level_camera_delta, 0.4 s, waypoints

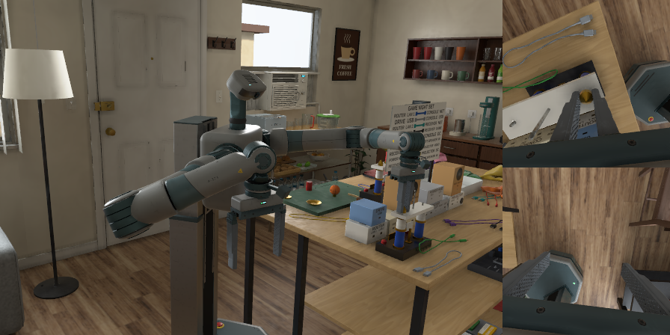R 26 479 982, 0 100 0, -82 0 -57, 128. L 591 519 1502, 0 100 0, -89 0 -45, 22. Base. Camera 712, 1 24 97, 100 -3 0

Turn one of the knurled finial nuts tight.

R500500500501499500500 L500499500500431500511 B501500500
